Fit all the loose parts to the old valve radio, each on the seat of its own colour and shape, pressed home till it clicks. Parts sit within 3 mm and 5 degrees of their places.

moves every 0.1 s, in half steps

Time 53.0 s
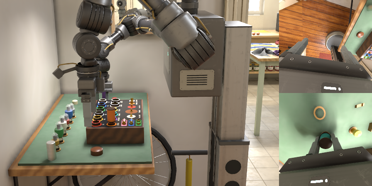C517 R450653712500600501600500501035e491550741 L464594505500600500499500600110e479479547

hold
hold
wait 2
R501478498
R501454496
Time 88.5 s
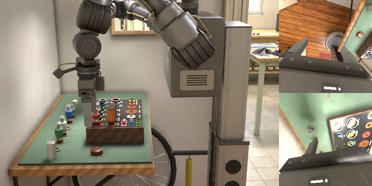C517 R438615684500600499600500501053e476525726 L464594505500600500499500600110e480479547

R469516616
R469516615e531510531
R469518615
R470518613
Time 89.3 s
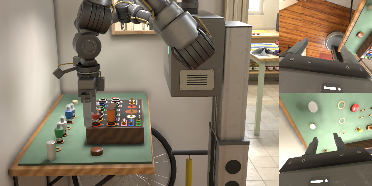C517 R425623731501600499600499501053e483533734 L464594505500600500499500600110e479479547

R470534606
R473542588
R479546567
R486542537
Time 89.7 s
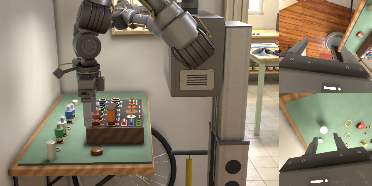C517 R421631750501600499600499500053e475540728 L464594505500600500499500600110e479479547

R493532512
R498518499
hold
hold
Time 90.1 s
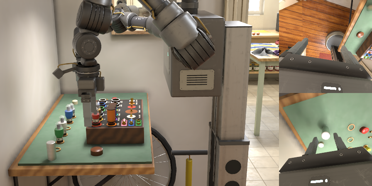C517 R420636751500600499600500501053e473543727 L464594505500600500499500600110e479479547

hold
hold
hold
R501516496
R501536496
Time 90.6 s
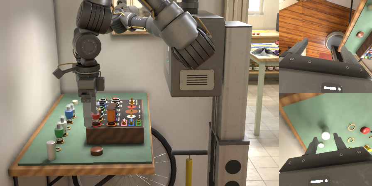C517 R420638751500600499600500500053e473544727 L464594505500600500499500600110e479479547

R501552496
R501552498502500501500
R500542500
R500528500
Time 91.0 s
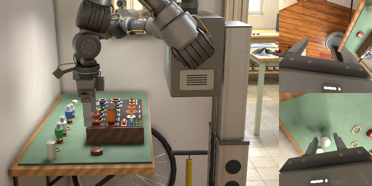C517 R420647751500600500600500501053e472550726 L464594505500600500499500600110e479479547

hold
hold
hold
R500500500500500500469
hold
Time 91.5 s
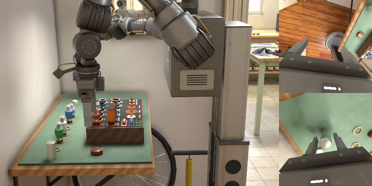C517 R420648751500600500600500500053e472551725 L464594505500600500499500600110e479479547

hold
hold
hold
hold
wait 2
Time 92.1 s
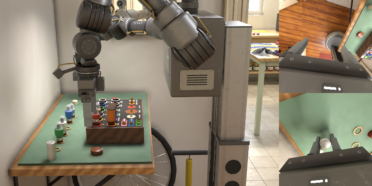C517 R420648751500600500600500500032e472551725 L464594505500600500499500600110e479479547

R501480498
R505460491
R519442473
R538440450
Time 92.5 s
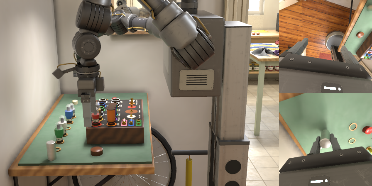C517 R422640747500600501600500501032e475545728 L463594505500600500499500600110e479479547

R554442426
R562448415
R564454409
R566458405
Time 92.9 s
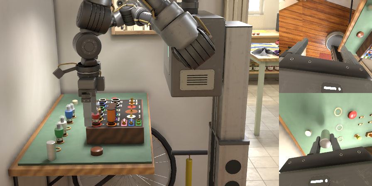C517 R434630730499600501600501501032e489536738 L464594505500600500499500600110e479479547

R567464403
R569466402496500499500
R568470404
R568470404e508480501
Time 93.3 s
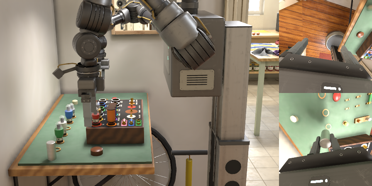C517 R448623711499600500600501501032e495533742 L464594505500600500499500600110e479479547

R570472400e495476492
R571476398e484476485
R570482400e471480476
R566488405e462480471
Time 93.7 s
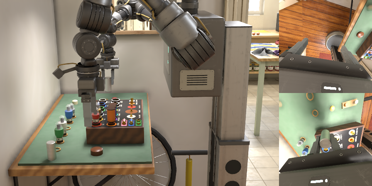C517 R462618691499600500600501501032e493529740 L464594505500600500499500600110e479479547

R558502419
R548518435
R528526459
R513528483
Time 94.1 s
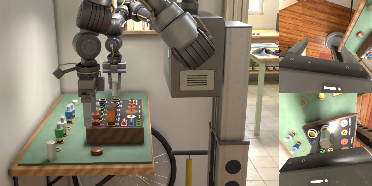C517 R470622680499600500600501501032e484528734 L464594505500600500499500600110e480479547

R503518497
hold
hold
hold
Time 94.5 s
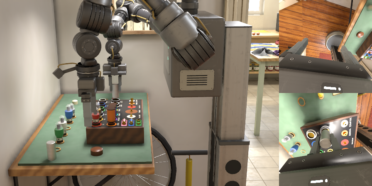C517 R470623680500600500600500501032e484530734 L464594505500600500499500600110e480479547

hold
hold
hold
R500500500
R500506500
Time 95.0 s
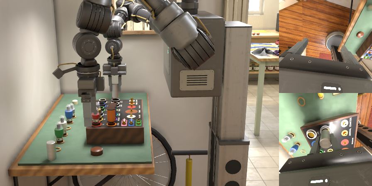C517 R470623680500600500600500501032e484530734 L464594505500600500499500600110e480479547

R501510498
R501514498
R500514500
R500514500
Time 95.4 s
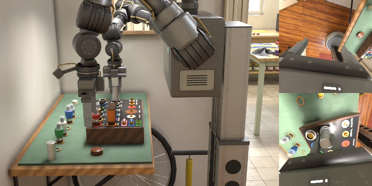C517 R470626680500600500600500501032e483531733 L464594505500600500499500600110e480479547

R500514500
R500514500500498500500
R500518500
R500520500
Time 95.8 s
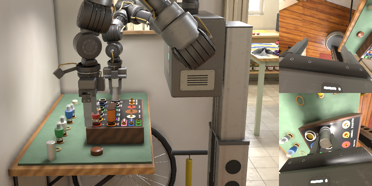C517 R470628680499600500600501502032e482533733 L464594505500600500499500600110e479479547

R500522500
R500524500
R500524500
hold
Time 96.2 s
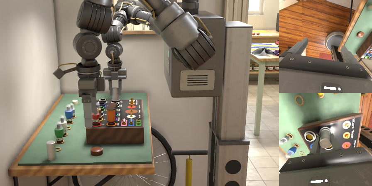C517 R470629680500600500600500502032e482534733 L464594505500600500499500600110e479479547

hold
R500500500
R500500500498500499513
hold
hold
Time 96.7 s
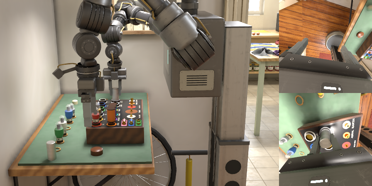C517 R470629680500600500600500502036e482533733 L464594505500600500499500600110e480479547

hold
R500498500
hold
hold
hold
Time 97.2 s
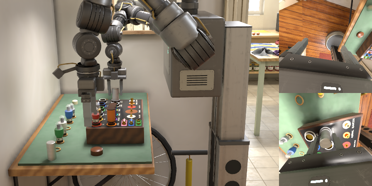C517 R470629680500600500600500502045e482534733 L464594505500600500499500600110e480479547

R500482500
R500462500
R498440499
R492428499500500500507
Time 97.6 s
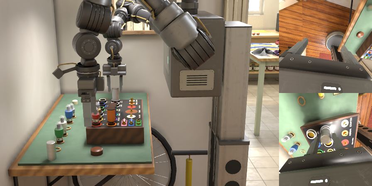C517 R470622680500600499600500502045e484529734 L464594505500600500499500600110e480479547

R471436498
R448456497e495464485
R420484497
R401506497
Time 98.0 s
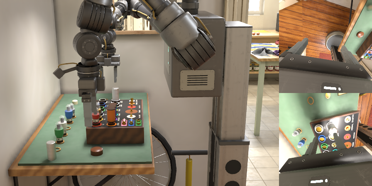C517 R460612679500600499600500502052e484522732 L464594505500600500499500600110e480479547

R393522496
R392530498502502501500
R394538496e444518449
R394542496e444520445
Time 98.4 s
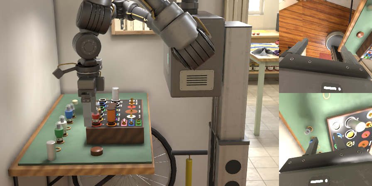C517 R438618679501600500600499501052e473526723 L464594505500600500499500600110e480479547

R396546497
R403552497
R422556498
R445556498
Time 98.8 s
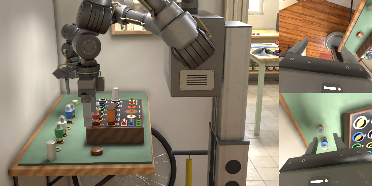C517 R419627678501600500600499501052e463532711 L463594505500600500499500600110e479479547

R470546499
R491532501
R499516502
R502508501
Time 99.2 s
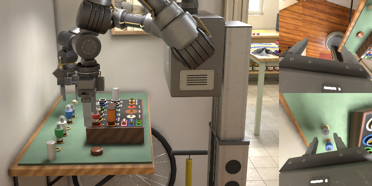C517 R415634678500600500600500501052e460537708 L464594505500600500499500600110e479479547

hold
hold
hold
R500518500
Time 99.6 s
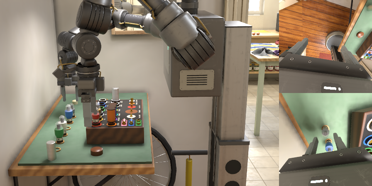C517 R415635678500600500600500501052e460537709 L464594505500600500499500600110e479479547

R500540500
R500558500
R500560500
R500548500
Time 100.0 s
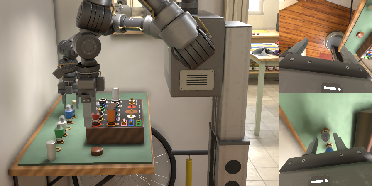C517 R415646678500600500600500501052e459543707 L464594505500600500499500600110e479479547

R500530500
R501512498
hold
hold
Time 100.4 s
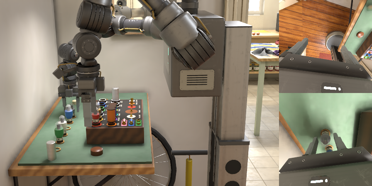C517 R415649678500600500600500501052e458546706 L464594505500600500499500600110e479479547

R500500500500500500469
hold
hold
hold
hold
